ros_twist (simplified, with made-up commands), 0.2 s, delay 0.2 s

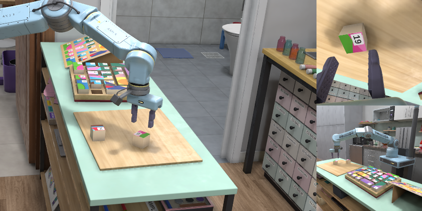R 714 -170 90, 0 0 -100, -86 51 0, 48. Base. Camera 678 -1659 763, 6 92 -39, 99 -3 10

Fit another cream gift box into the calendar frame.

twist: {linear: {x: 0.002, y: -0.002, z: -0.019}, angular: {x: 0.00, y: 0.00, z: 0.00}}
gripper: {position: 0.048}
cmd_vel: {linear: {x: 0.000, y: 0.000}, angular: {z: 0.00}}
